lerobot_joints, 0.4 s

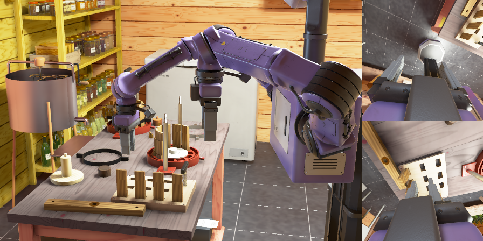R joints 133 -9 8 72 20 -72 49, 596 -136 163, -1 -1 -100, -30 -96 1, 30. L joints 161 56 52 121 -9 -117 93, 360 221 341, 0 0 -100, 0 -100 0, 94. Torso joints 700. Base. Camera 446 1388 712, -1 -96 -28, -100 1 0
{"right_j1.pos": 133.2, "right_j2.pos": -9.1, "right_j3.pos": 7.7, "right_j4.pos": 71.9, "right_j5.pos": 20.3, "right_j6.pos": -72.1, "right_j7.pos": 48.9, "right_grip.pos": 32, "left_j1.pos": 161.2, "left_j2.pos": 56.3, "left_j3.pos": 51.7, "left_j4.pos": 120.9, "left_j5.pos": -9.0, "left_j6.pos": -116.9, "left_j7.pos": 92.7, "left_grip.pos": 100, "t1.pos": 700.3, "forward.pos": 0.0, "left.pos": 0.0, "turn_left.pos": 0.0}

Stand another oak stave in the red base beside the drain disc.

{"right_j1.pos": 124.1, "right_j2.pos": -13.3, "right_j3.pos": 13.3, "right_j4.pos": 59.2, "right_j5.pos": 17.1, "right_j6.pos": -75.7, "right_j7.pos": 53.2, "right_grip.pos": 32, "left_j1.pos": 161.2, "left_j2.pos": 56.2, "left_j3.pos": 51.8, "left_j4.pos": 121.0, "left_j5.pos": -8.9, "left_j6.pos": -116.8, "left_j7.pos": 92.8, "left_grip.pos": 100, "t1.pos": 700.5, "forward.pos": 0.0, "left.pos": 0.0, "turn_left.pos": 0.0}
